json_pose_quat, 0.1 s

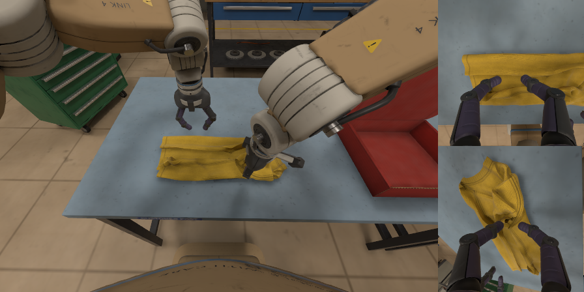R 356 -90 89, 34 0 -94, -85 44 -30, 25, tips 0 -21 146, 0 21 147. L 477 69 106, 10 1 -100, -1 -100 -1, 34, tips 0 26 146, 0 -25 147. Base. Head 0 52. Camera 105 0 484, 61 0 -79, 0 -100 0
{"right": {"position": [0.356, -0.090, 0.089], "rotation": [0.145, -0.522, 0.836, -0.090], "gripper": 0.025, "thumb": [0.000, -0.021, 0.146], "index": [0.000, 0.021, 0.147]}, "left": {"position": [0.477, 0.069, 0.106], "rotation": [0.003, -0.999, 0.003, -0.048], "gripper": 0.034, "thumb": [0.000, 0.026, 0.146], "index": [0.000, -0.025, 0.147]}, "base": [0.000, 0.000, 0.000], "head": [-0.001, 0.907]}

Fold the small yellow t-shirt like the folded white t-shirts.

{"right": {"position": [0.355, -0.096, 0.086], "rotation": [0.137, -0.572, 0.803, -0.102]}, "left": {"thumb": [0.000, 0.025, 0.146], "index": [0.000, -0.024, 0.147]}}
